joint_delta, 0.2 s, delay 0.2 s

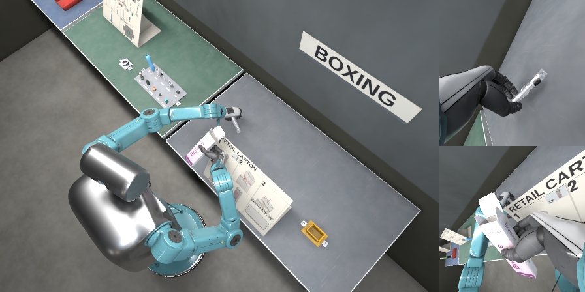R joints 46 20 -19 130 64 -89 122, 444 -16 1070, -9 99 -11, 70 -2 -71, 24, tips 15 26 125, 21 65 125, 4 65 125. L joints 76 12 -66 59 36 -58 21, 705 91 849, 13 16 -98, -92 39 -6, 17, tips 14 -29 124, 21 -61 125, 4 -61 124. Torso joints 249. Base. Camera 233 -496 2217, 21 35 -91, 73 -68 -9

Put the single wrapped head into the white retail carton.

R489503500510497502501485t501506499i500496499m500497499 L573551475685527444420485t502491498i499506498m500501500
